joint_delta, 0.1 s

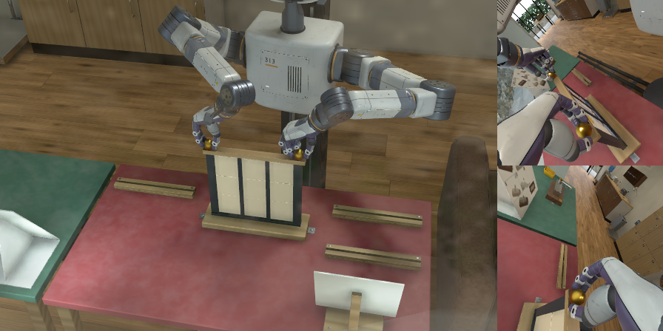R joints 128 6 -121 77 121 -113 160, 521 -93 297, 0 0 -100, -26 -97 0, 22, tips 14 26 125, 24 63 127, 6 64 126, -11 43 56, -22 42 51. L joints 108 52 -89 99 130 -77 -46, 482 163 298, 0 0 -100, 7 100 0, 23, tips 17 -27 124, 25 -64 126, 6 -66 125, -10 -43 55, -22 -42 50. Torso joints 644. Base. Camera 1814 578 1419, -71 -30 -64, -36 93 -4

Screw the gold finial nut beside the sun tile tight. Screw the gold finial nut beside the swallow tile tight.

R527536521604400567351507t500497500i500505500m500504500r500500500l501499501 L556548450593401609750502t499500500i500500499m500498500r500501500l501501500 B500500500
